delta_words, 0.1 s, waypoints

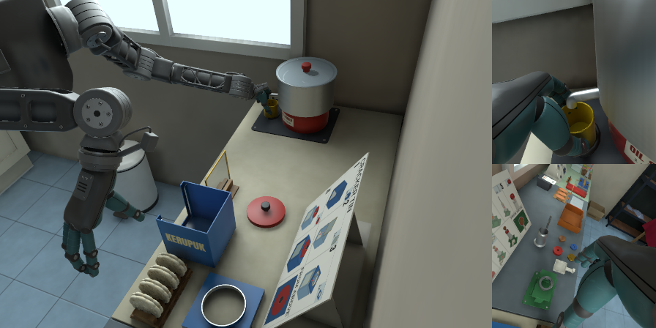R -260 525 410, 12 99 3, -53 9 -84, 96, tips 15 -12 123, 21 106 124, 4 106 125, -13 107 122. L 30 873 1309, 42 91 6, -8 10 -99, 49, tips 15 -14 124, 24 -79 125, 6 -78 125, -10 -43 56. Camera 920, -5 67 74, 100 7 0

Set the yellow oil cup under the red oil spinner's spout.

R near 1 tipaway 0 L down 2 near 2 tipnear 1 close 14t500496500i500502500m500502500r500501500
